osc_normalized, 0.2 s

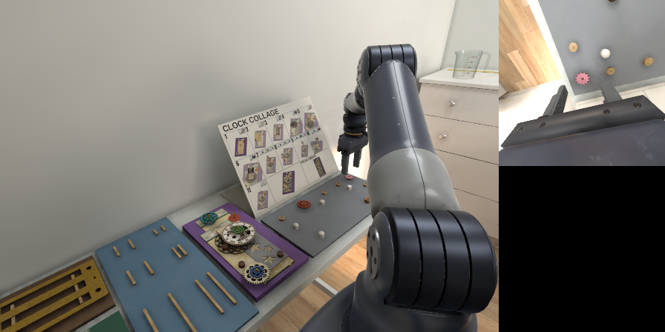R 461 -490 56, 0 0 -100, -2 100 0, 60. Base. Camera -15 310 537, 71 -54 -46, -63 -77 -7

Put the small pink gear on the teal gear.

[0.005, 0.005, -0.046, 0.003, 0.001, -0.014, 0.23, 0.000, 0.000, 0.000]
